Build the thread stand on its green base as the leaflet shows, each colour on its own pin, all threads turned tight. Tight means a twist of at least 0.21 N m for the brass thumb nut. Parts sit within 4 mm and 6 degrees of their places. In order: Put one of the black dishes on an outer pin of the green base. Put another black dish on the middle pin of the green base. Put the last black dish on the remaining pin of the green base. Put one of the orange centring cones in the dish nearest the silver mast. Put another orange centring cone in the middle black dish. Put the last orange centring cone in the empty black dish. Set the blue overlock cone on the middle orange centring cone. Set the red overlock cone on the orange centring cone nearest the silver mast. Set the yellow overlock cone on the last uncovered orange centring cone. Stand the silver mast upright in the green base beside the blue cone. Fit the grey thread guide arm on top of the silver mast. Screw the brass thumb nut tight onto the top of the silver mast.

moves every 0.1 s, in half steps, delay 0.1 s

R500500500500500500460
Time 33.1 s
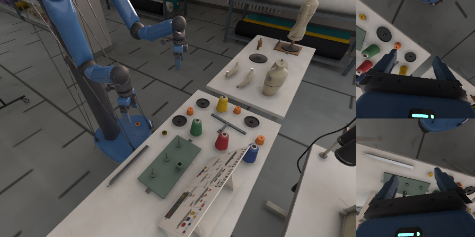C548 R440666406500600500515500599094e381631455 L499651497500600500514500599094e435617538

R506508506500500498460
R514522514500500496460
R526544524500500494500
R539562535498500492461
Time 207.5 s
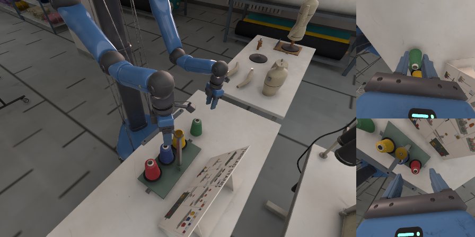C548 R486638351500600500522500402070e435597410 L543680437492600496548500412034e496638498

R445480457
R457484465
R468490475
R478494484
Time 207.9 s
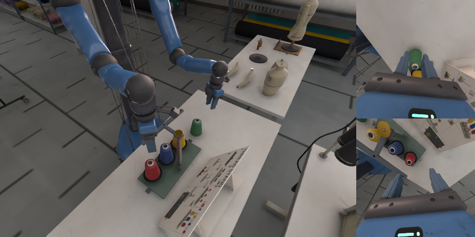C548 R475634342500600500522500402070e429597404 L543680437492600496548500412034e496638498

R488496492
hold
hold
hold
hold
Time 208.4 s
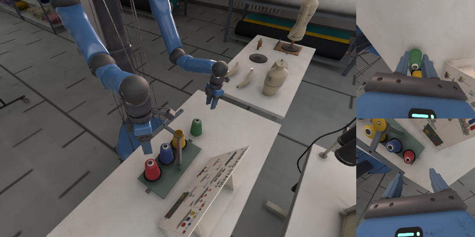C548 R473634341500600500522500402070e427596403 L543680437492600496548500412034e496638498

hold
hold
hold
hold
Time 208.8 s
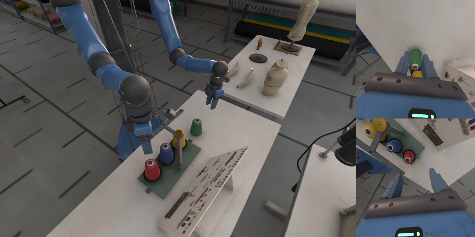C548 R473634341500600500522500402070e428596403 L543680437492600496548500412034e496638498

hold
hold
hold
hold
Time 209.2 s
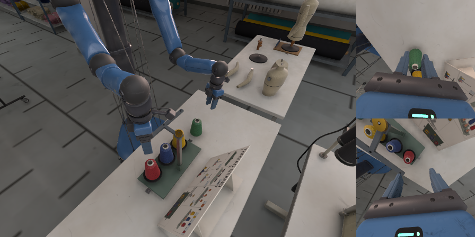C548 R473634341500600500522500402070e428596403 L543680437492600496548500412034e496638498

done
